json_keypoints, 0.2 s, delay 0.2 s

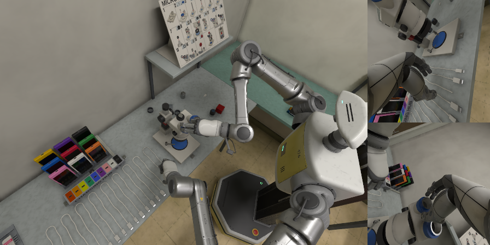R 582 60 297, 69 -27 -67, 70 47 54, 47, tips 13 19 134, 26 82 136, 6 82 135, -11 47 60. L 627 231 96, 32 13 -94, -43 90 -3, 51, tips 13 -17 134, 25 -85 136, 7 -85 135, -11 -43 72. Base. Camera 501 492 995, 13 -54 -83, -94 -34 7
{"right": {"points": [498.6, 93.4, 377.3, 558.4, 44.7, 279.5, 605.4, 76.1, 315.5], "thumb": [13.4, 18.9, 133.9], "index": [26.0, 82.5, 135.7], "middle": [6.3, 81.7, 135.3], "ring": [-10.8, 46.9, 60.2]}, "left": {"points": [589.3, 216.0, 208.8, 612.1, 263.0, 95.1, 642.8, 199.0, 97.0], "thumb": [13.2, -17.5, 133.9], "index": [25.4, -84.6, 135.6], "middle": [7.0, -84.8, 135.0], "ring": [-10.6, -43.5, 71.7]}, "base": [0.0, 0.0, 0.000]}

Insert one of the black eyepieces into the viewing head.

{"right": {"points": [472.0, 75.0, 419.1, 516.4, 30.2, 310.9, 570.5, 65.0, 342.3], "thumb": [13.4, 17.3, 133.9], "index": [26.0, 84.2, 135.7], "middle": [6.3, 84.3, 135.3], "ring": [-10.8, 43.9, 70.2]}, "left": {"points": [588.8, 216.0, 209.0, 611.7, 263.1, 95.3, 642.4, 199.0, 97.2], "thumb": [13.5, -17.3, 133.9], "index": [25.4, -84.2, 135.6], "middle": [7.0, -84.7, 135.0], "ring": [-10.6, -42.8, 71.2]}, "base": [0.1, 0.1, 0.000]}
